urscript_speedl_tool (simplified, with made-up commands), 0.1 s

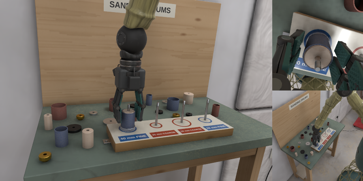R -12 242 583, 0 100 -1, 94 0 33, 55. Camera 1180, 1 27 96, 100 -5 0

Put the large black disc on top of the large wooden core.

speedl(in_tool([-0.003, 0.003, -0.038, 0.00, 0.00, 0.00]), a=5)
rq_move(129)
